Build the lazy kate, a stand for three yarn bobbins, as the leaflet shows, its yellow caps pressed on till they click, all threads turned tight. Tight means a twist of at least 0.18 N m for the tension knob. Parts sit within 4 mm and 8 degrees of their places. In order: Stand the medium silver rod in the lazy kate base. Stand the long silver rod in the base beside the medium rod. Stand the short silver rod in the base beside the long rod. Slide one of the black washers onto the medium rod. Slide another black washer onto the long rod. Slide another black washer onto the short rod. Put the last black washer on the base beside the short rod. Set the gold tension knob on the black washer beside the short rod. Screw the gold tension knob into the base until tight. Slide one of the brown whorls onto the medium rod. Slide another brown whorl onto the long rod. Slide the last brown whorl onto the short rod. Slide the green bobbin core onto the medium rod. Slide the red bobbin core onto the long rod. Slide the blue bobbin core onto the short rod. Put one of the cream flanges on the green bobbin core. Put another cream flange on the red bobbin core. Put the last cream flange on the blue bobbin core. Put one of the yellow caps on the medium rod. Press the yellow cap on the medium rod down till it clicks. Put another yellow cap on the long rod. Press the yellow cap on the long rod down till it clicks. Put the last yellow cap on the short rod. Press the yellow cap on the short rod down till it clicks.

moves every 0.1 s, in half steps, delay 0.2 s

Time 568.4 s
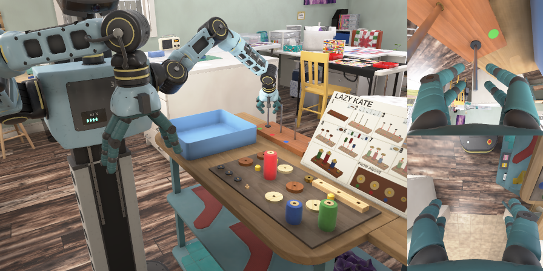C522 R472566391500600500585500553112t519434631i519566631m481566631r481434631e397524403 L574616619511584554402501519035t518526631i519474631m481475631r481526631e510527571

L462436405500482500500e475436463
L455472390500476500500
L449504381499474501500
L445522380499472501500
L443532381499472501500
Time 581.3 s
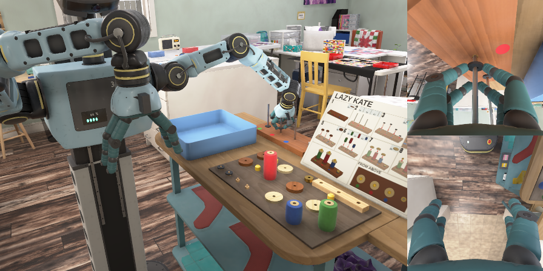C522 R472566391500600500585500553112t519434631i519566631m481566631r481434631e397523403 L586634603496584555400500492021t519519631i519482630m481490628r481510628e528540558

Lt500503500i500496500m500494501r500506501
Lt500505500i500495500m500493501r500507501
Lt500506500i500494500m500490501r500510501
L497498500t500503500i500496500m500490501r500509501
Lm500492501r500507501
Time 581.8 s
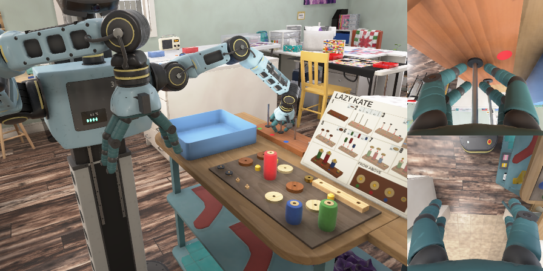C522 R472566391500600500585500553112t519434631i519566631m481566631r481434631e397523403 L585636603496584555400500493030t518524631i519477631m481484629r481516629e529542558

Lm500495501r500505501
Lm500497501r500503501
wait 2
L497478489
L499454476
L501422459
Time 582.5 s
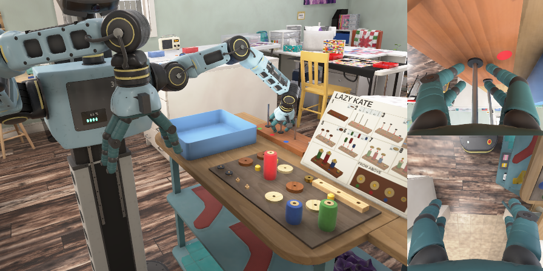C522 R472566391500600500585500553112t519434631i519566631m481566631r481434631e397523403 L585636603496584555400500493036t518526631i519474631m481475631r481526631e529542558

L501402448
L499388436
L494388429499496501500
L477400418500490503500e476434479
L460420409501484501500
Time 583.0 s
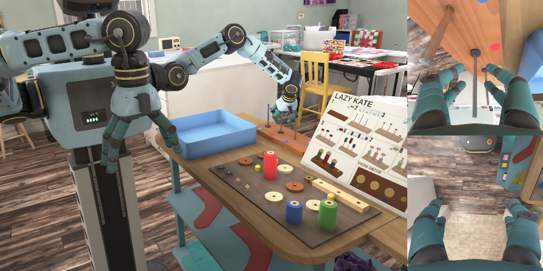C522 R472566391500600500585500553112t519434631i519566631m481566631r481434631e397523403 L586621594497584555400501493035t518526631i519474631m481474631r481526631e525530558

L438452401503476503500
L422482400504470501500
L411506402503466503500
L407520404503464503500
L405526405503464503500e506488475
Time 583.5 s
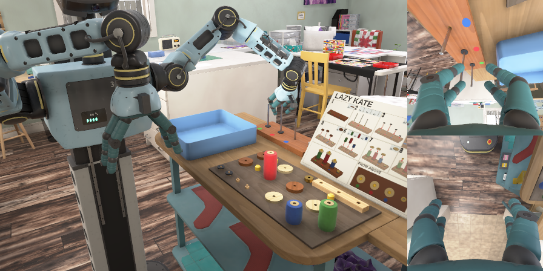C522 R472566391500600500585500553112t519434631i519566631m481566631r481434631e397523403 L577606575490583555402501481035t518526631i519474631m481474631r481526631e520517553

L402528405504464504500
L402526405504464504500
L404526404503464503500
L404526404503464503500
L404526407501464504500
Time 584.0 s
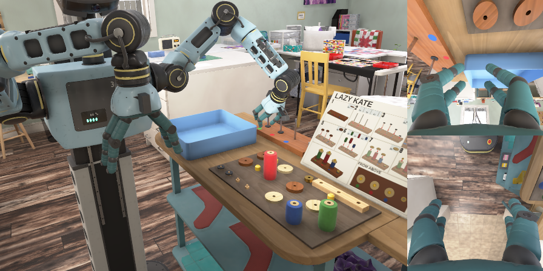C522 R472566391500600500585500553112t519434631i519566631m481566631r481434631e397523403 L557611554475581554410501457035t518526631i519474631m481474631r481526631e520514548

L404526407501464504500
L405528405501464504500e525522486
L404528404501464504500e528526483
L405530405501464504500
L412542412501466504500
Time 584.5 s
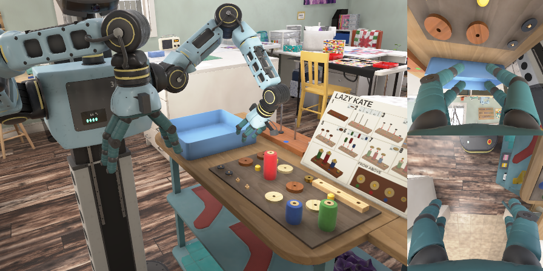C522 R472566391500600500585500553112t519434631i519566631m481566631r481434631e397523403 L537617534461579548423501436035t518526631i519474631m481474631r481526631e524517545

L424556424501470504500
L446564449500478503500
L469562472499486501500
L484544487
hold
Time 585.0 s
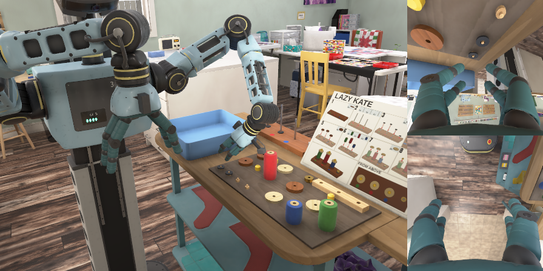C522 R472566391500600500585500553112t519434631i519566631m481566631r481434631e397523403 L520627516449576540439501421035t518526631i519474631m481474631r481526631e532527542

L496506499
hold
hold
hold
hold
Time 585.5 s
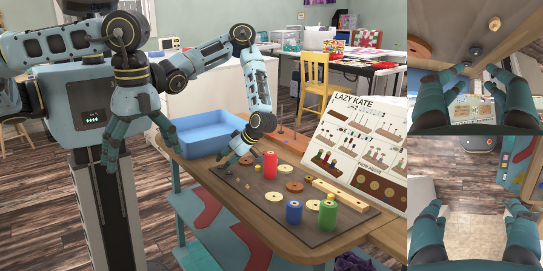C522 R472566391500600500585500553112t519434631i519566631m481566631r481434631e397523403 L518633515448577538441500419035t518526631i519474631m481474631r481526631e534532542

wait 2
L497514500
L499530501
L499538501
L499536501e511534497
L497526500
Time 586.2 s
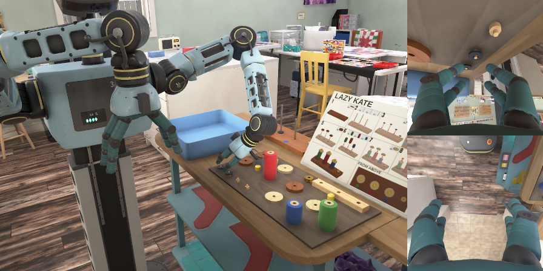C522 R472566391500600500585500553112t519434631i519566631m481566631r481434631e397523403 L518636515448576538442500419035t518526631i519474631m481474631r481526631e535535542

L497518500
hold
hold
hold
Lt500490500i500510500m500510500r500490500
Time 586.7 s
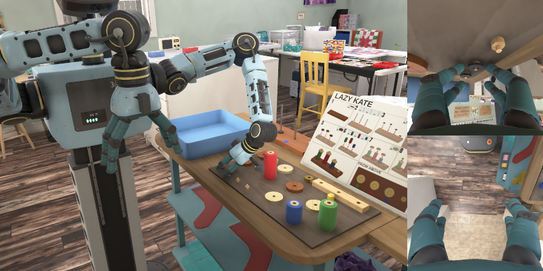C522 R472566391500600500585500553112t519434631i519566631m481566631r481434631e397523403 L518641515448577538442500419035t518526631i519474631m481474631r481526631e536540542

Lt500497499i500504499m500504499r500496499
Lt500494499i500510498m500509498r500490498
L496500501t500492498i500514496m500513496r500486496
hold
Lt500495499i500507499m500504500r500496499
Lt500494498i500508498m500501500r500499500
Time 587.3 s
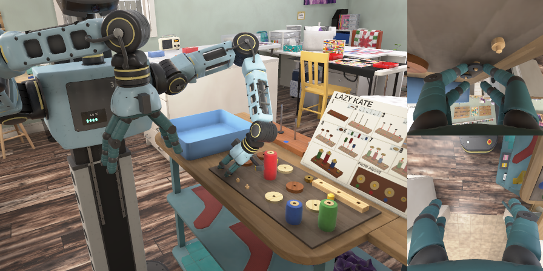C522 R472566391500600500585500553112t519434631i519566631m481566631r481434631e397524403 L518641515448577538442500419022t518520630i519482630m481484629r481515629e536540542

Lt500493498i500510497m500501500
Li500511496m500503499r500498499
hold
hold
Le504480470
Le506458438
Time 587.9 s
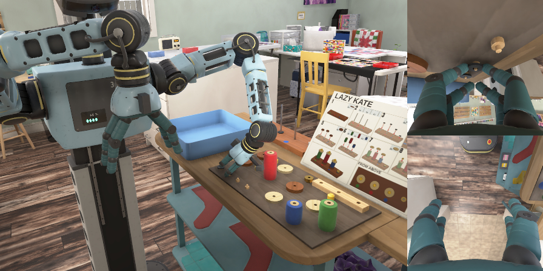C522 R472566391500600500585500553112t519434631i519566631m481566631r481434631e397523403 L518641515448577538441500419021t518519630i519482630m481492627r481508627e536540542

Li500509498m500498501r500501501e503444409
Lt500495498i500507498m500497501r500503501e497444395
Lt500498499i500503499m500493502r500507502e492452393
Lt500497499i500505498m500495501r500504501e486460393
Lt500496499i500507498m500498500r500501500e484472402
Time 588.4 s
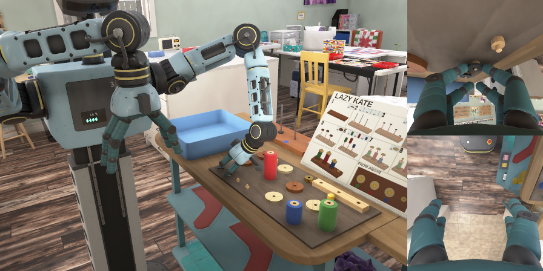C522 R472566391500600500585500553112t519434631i519566631m481566631r481434631e397523403 L518641515448576538441500419021t518519630i519481630m481490628r481510628e537531529

Li500505499m500499501r500501501
Lt500497500
Li500504500m500498501r500502501
Lt500496499i500505499m500500499r500499500
Lt500495498i500507498m500502499r500498499
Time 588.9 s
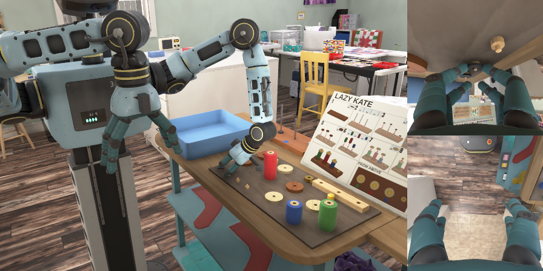C522 R472566391500600500585500553112t519434631i519566631m481566631r481434631e397523403 L518641515448577538441500419022t518519631i519481630m481486629r481513629e534525513

Lt500494498i500508498m500503499r500497499
L499496501t500494498i500509497m500504499r500496498
L499476501t500493498i500511496m500504498r500496498e493486518
L500448503t500494498i500509497m500502499r500498499e486468545
L507416510500504500500t500497499i500505498m500497501r500503501e473450575
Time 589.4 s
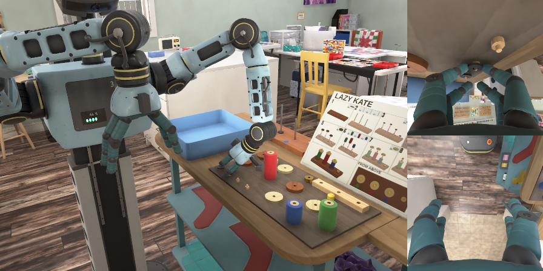C522 R472566391500600500585500553112t519434631i519566631m481566631r481434631e397523403 L518641515448577538441500419021t518519630i519481630m481489628r481510628e534525513

L520396523500510500500t500496499i500506498m500497501r500503501e465446595
L542398542501520501500t500495499i500508498m500499501r500501501e465462603
L565416562501528501500t500494499i500510497m500502500r500498500e472484599
L583444578503536503500t500493498i500511496m500504499r500496499e484504578
L595466586504540501500
